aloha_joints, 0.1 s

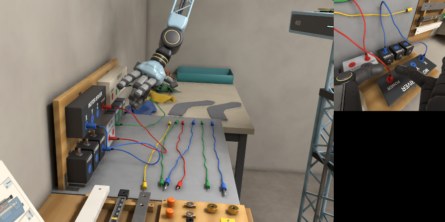R joints 41 69 37 109 -20 -12 -79, 782 1 184, 53 40 -75, 20 80 56, 23, tips 0 -24 158, 30 124 157, 0 22 160, -30 125 157. Torso joints 839. Base. Camera 880 1143 529, -18 -94 -30, -98 18 4
[0.712, 1.200, 0.640, 1.903, -0.347, -0.202, -1.382, 0.15, 0.000, -0.024, 0.158, 0.030, 0.124, 0.157, 0.000, 0.022, 0.160, -0.030, 0.125, 0.157, 0.839, 0.000, 0.000, 0.000]

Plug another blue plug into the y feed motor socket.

[0.551, 1.093, 0.500, 1.943, -0.159, -0.235, -1.460, 0.15, 0.000, -0.025, 0.158, 0.030, 0.124, 0.157, 0.000, 0.022, 0.160, -0.030, 0.125, 0.156, 0.840, 0.000, 0.000, 0.000]
